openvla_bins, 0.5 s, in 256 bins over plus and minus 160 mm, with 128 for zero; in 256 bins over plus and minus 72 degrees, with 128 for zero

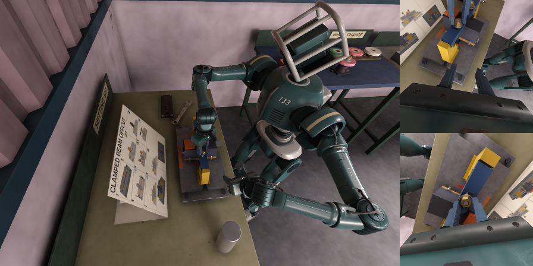R 11 75 909, -5 66 75, -66 54 -52, 29. L 126 174 805, -30 -5 95, 93 -25 28, 44. Base. Camera 896, 5 -66 -75

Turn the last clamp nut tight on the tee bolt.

127 128 128 132 60 52 68 128 128 128 128 128 128 103 128 128 128
